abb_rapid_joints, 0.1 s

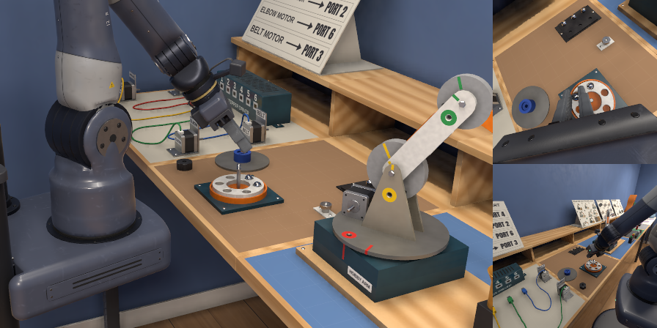R joints -11 4 134 -62 28 -84, 368 -32 99, 51 -32 -80, -53 -85 0, 14. Torso joints 425. Camera -447 -1011 573, 60 71 -38, 77 -63 3
MoveAbsJ [-11.4,3.8,133.5,-61.7,28.1,-84.3], vmax, fine, tool0;
g_MoveTo 14.0;
Set_torso [425.0];

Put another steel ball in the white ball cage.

MoveAbsJ [-17.1,8.3,137.1,-73.1,26.9,-67.7], vmax, fine, tool0;
g_MoveTo 8.0;
